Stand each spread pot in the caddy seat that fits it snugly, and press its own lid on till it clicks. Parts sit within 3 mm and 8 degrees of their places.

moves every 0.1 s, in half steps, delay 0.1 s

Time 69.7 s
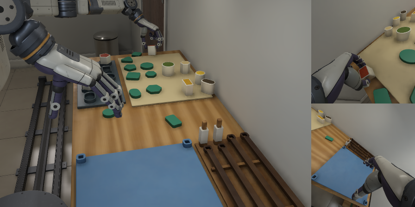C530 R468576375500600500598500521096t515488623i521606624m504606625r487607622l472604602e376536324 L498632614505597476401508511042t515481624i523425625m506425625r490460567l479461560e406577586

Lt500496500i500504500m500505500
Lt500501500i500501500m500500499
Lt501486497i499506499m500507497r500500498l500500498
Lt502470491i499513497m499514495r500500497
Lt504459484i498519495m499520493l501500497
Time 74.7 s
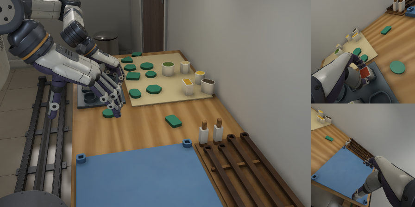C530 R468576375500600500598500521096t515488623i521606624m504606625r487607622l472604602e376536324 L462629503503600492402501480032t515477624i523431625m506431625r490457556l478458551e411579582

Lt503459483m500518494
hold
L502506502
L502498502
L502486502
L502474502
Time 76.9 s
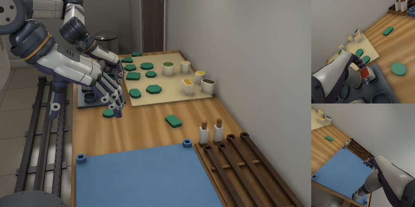C530 R468576375500600500598500521096t515488623i521606624m504606625r487607622l472604602e376536324 L462626503503600496402502478032t514477624i523431625m506431625r490457556l478458551e413579580

L502522500
L502516500
L500512500
L502510502
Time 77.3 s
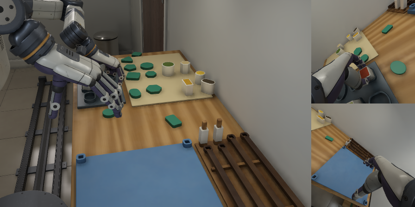C530 R468576375500600500598500521096t515488623i521606624m504606625r487607622l472604602e376536324 L462629503503600496402502478032t514477624i523431625m505431625r490457556l478458551e413579580

L502510502
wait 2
L502506502
L502504502t504468489i499514496m500514495
Lt501489498i500505499m500505499
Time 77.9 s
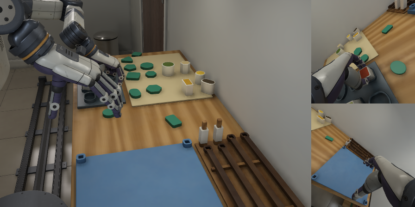C530 R468576375500600500598500521096t515488623i521606624m504606625r487607622l472604602e376536324 L462629503503600496402502478032t514477624i523431625m505431625r490457556l478458551e413579580

Lt500501500i500499500m500499500
Lt500503500i500497500m500497500
Lt500504500i499495500m500495500
L500502500t500506500i500491500m500493500r500502504l501502504
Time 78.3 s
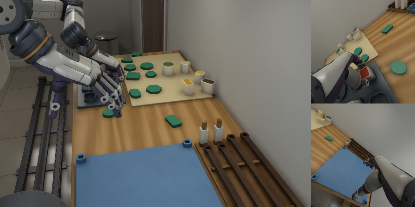C530 R468576375500600500598500521096t515488623i521606624m504606625r487607622l472604602e376536324 L462630503502600496402502478039t514481624i523428625m505428625r490457556l478458551e413579580

Lt500504500i501495500m501495500r500501503l500501503
Lt501501500i501499500r500502507l501502506
L500496500r500501504
L500486500r500500504l500500503
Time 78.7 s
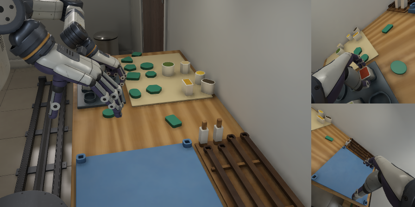C530 R468576375500600500598500521096t515488623i521606624m504606625r487607622l472604602e376536324 L462630503502600496402502478047t515485624i523423625m506423625r490459561l478460556e413579580

L504474501t500499500r500500502l500500502
L526466503i500499500r500500502
L554464505
L586476510502500502500r500500502l501500501e524476485
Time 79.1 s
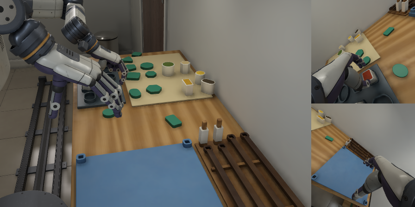C530 R468576375500600500598500521096t515488623i521606624m504606625r487607622l472604602e376536324 L465624504503600496402502478046t515484624i523423625m506423625r490459564l478461558e414577580

L606488512r500501501e529482478
L616496514502498500500r500501501e533488472
L617498515502498500500e536492467
L616500512e539490461
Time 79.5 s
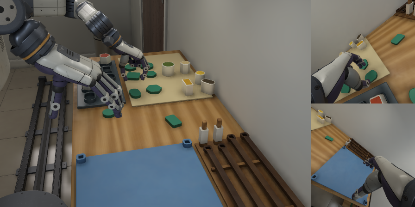C530 R468576375500600500598500521096t515488623i521606624m504606625r487607622l472604602e376536324 L488622507501600497403500477046t515484624i523423625m506423625r490460566l479461559e421573575

L618502513502500498500
L620504513502500498500
L617506515
L616508514502500498500
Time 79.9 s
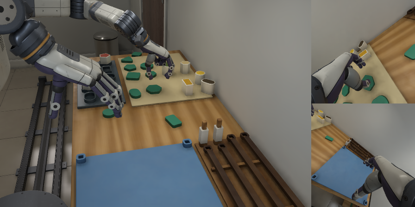C530 R468576375500600500598500521096t515488623i521606624m504606625r487607622l472604602e376536324 L509622509500600499403500477046t515484624i523423625m506423625r490460566l479461559e427572568

L610510513502500498500e543498433
L588510511e535496442
L568508508
L542506505
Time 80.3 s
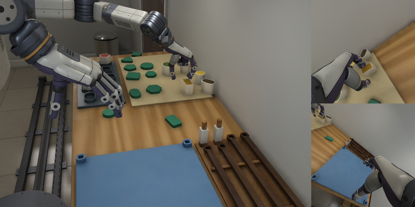C530 R468576375500600500598500521096t515488623i521606624m504606625r487607622l472604602e376536324 L528624512499600500403499478046t515484624i523423625m506423625r490460566l479461559e435572556

L524504503
hold
L502502500502500500500
hold
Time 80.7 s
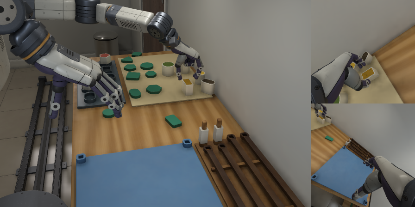C530 R468576375500600500598500521096t515488623i521606624m504606625r487607622l472604602e376536324 L533624512500600500403500478046t515484624i523423625m506423625r490460566l479461559e438572551

hold
hold
L500508500
L500518500
L500530500
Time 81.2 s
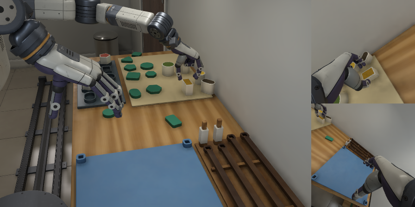C530 R468576375500600500598500521096t515488623i521606624m504606625r487607622l472604602e376536324 L533625512500600500403500478046t515484624i523423625m506423625r490460566l479461559e438573551

L500532500t500495500i500504500m500505500
L500526498
L500516498
L500506500500498498500t500498500
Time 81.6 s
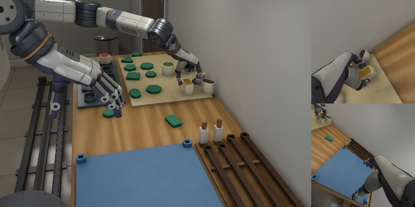C530 R468576375500600500598500521096t515488623i521606624m504606625r487607622l472604602e376536324 L533631512500600500403500478038t515480624i523426625m506427625r490460566l479461559e438576550

Lt501490499i500504500m500505499r500500498l500500499
Lt500498500i500500501m500502500r500499500l500500501
Lt500491498i500504500m500505499r500500498l500500499
Lt499505500i500499500m500498500r500500501l500500501
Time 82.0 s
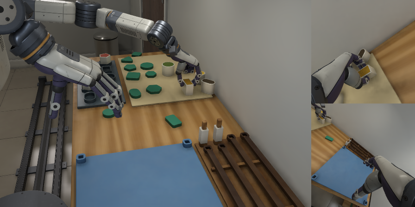C530 R468576375500600500598500521096t515488623i521606624m504606625r487607622l472604602e376536324 L533631512501600501403501477031t516475624i523428625m506430625r490460565l479461559e438576550

hold
Lt499506501i500499500m500497500
Lt500502501
hold
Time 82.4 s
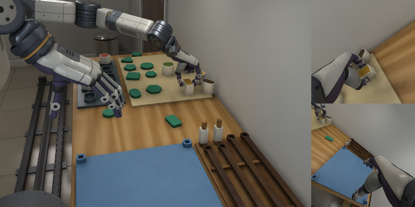C530 R468576375500600500598500521096t515488623i521606624m504606625r487607622l472604602e376536324 L533631512501600501403501477036t515479624i523428625m506428625r490460566l479461560e438576550

Lt500494500i500504500m500504500
Lt500494500
Lt500494500i500504501m500504501
Lt500495500i500504500m500504500
Lt500499500i500501500m500501500
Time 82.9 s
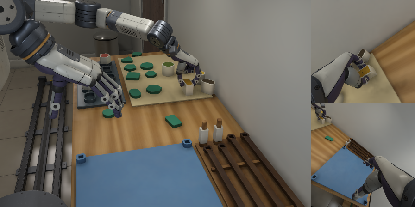C530 R468576375500600500598500521096t515488623i521606624m504606625r487607622l472604602e376536324 L533631512501600501403501477028t515474625i524431626m506431625r490460566l479461560e438576550

Lt502484495i499507497m500507497r500500499l500500499
Lt503469488i498515495m499514494r500500497l500500497
Lt505459481i498520493m499519492l501500497
L500492500t505461482m499519492r500500497
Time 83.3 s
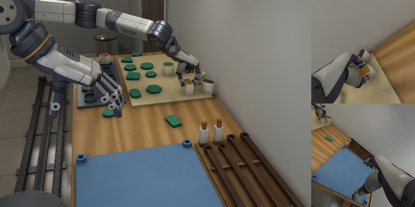C530 R468576375500600500598500521096t515488623i521606624m504606625r487607622l472604602e376536324 L533631512500600501403501477024t515472624i523432625m506432625r490460564l478461558e438576550

L498480500i497521493r500500497l501499498
L484466509m499520491l501500498
L458456524r500500497l500500498e478476555
L432458541r500500497l500500498e460476581
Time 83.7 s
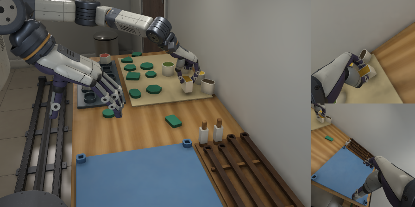C530 R468576375500600500598500521096t515488623i521606624m504606625r487607622l472604602e376536324 L530626514501600501403501477024t515471624i523432625m506433625r490460561l479461555e436573555

L411470553e443482596
L400484558500502502500r500499497l500499498
L397494562
L397500560
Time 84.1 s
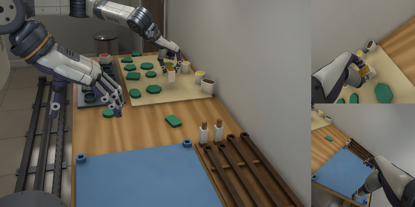C530 R468576375500600500598500521096t515488623i521606624m504606625r487607622l472604602e376536324 L513622523501600501403501477024t515471624i523432625m506433625r490459558l479460553e427571569

L397500560t504462482r499499499l500499499
L395500559
L395500559e406488566
L395500561500502502500r500498499
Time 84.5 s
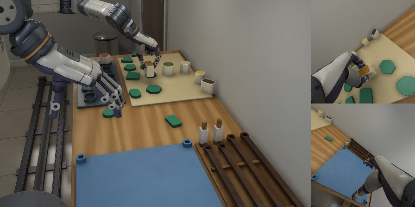C530 R468576375500600500598500521096t515488623i521606624m504606625r487607622l472604602e376536324 L490622536501600501403501477024t515471624i523432625m506433625r490458556l478459552e405571588

L397500560
L397502560
L397502560
L397502560
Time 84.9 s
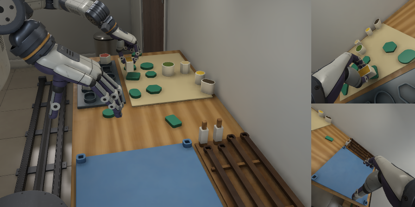C530 R468576375500600500598500521096t515488623i521606624m504606625r487607622l472604602e376536324 L472622547501600501402501478024t515471624i523433625m506433625r490457556l478459551e388569596

L400502556
L412506549500502502500
L432510539
L458512526
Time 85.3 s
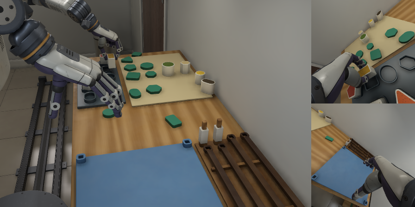C530 R468576375500600500598500521096t515488623i521606624m504606625r487607622l472604602e376536324 L452623558500600501402500479024t515471624i523433625m506433625r490457556l478459551e360564601

L479514514
L493510505
hold
hold
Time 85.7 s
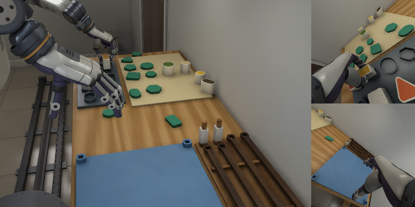C530 R468576375500600500598500521096t515488623i521606624m504606625r487607622l472604602e376536324 L449625560500600500402500479024t515471624i523433625m506433625r490457556l478459551e356563601

L500500500
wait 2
L498502498498500498500
L497504497497502497500
L497508497
L498512500
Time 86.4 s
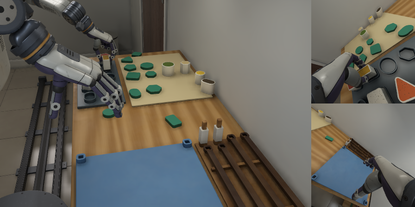C530 R468576375500600500598500521096t515488623i521606624m504606625r487607622l472604602e376536324 L449626559501600499402501480024t515471624i523433625m506433625r490457556l478459551e356563601

L500518500
L500520500
L500518498
L500514500
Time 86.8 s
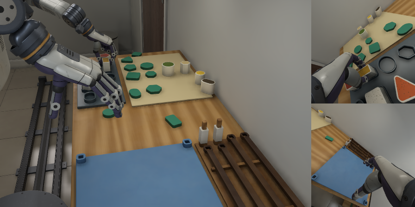C530 R468576375500600500598500521096t515488623i521606624m504606625r487607622l472604602e376536324 L449629559501600499402501480024t515471624i523433625m506433625r490457556l478459551e356564600

L500508500
L500504500
hold
hold
